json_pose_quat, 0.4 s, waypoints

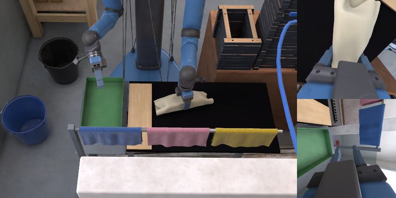R 473 -222 234, 88 23 -42, 41 11 91, 40. L 452 172 70, 0 1 -100, -97 -25 0, 73. Base. Camera 1361 -18 1542, -53 1 -85, 0 100 1
{"right": {"position": [0.473, -0.222, 0.234], "rotation": [0.329, 0.515, 0.669, 0.424], "gripper": 0.040}, "left": {"position": [0.452, 0.172, 0.070], "rotation": [0.005, -0.790, 0.614, 0.003], "gripper": 0.073}, "base": [0.000, 0.000, 0.000]}

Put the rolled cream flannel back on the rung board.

{"left": {"position": [0.461, 0.149, 0.073], "rotation": [0.000, -0.869, 0.494, 0.004], "gripper": 0.068}}
